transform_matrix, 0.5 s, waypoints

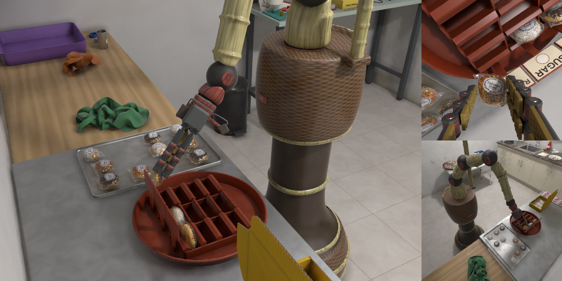R 698 323 114, 67 14 -73, 29 85 43, 45. Base. Camera 980 1226 778, -36 -77 -53, -91 43 -1
matrix: -0.678 0.293 0.674 0.698 0.505 0.852 0.137 0.323 -0.535 0.433 -0.726 0.114; gripper: 0.045
base: 0.000 0.000 0.000

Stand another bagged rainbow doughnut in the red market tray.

matrix: -0.758 -0.212 0.617 0.700 -0.026 0.955 0.296 0.347 -0.651 0.208 -0.730 0.102
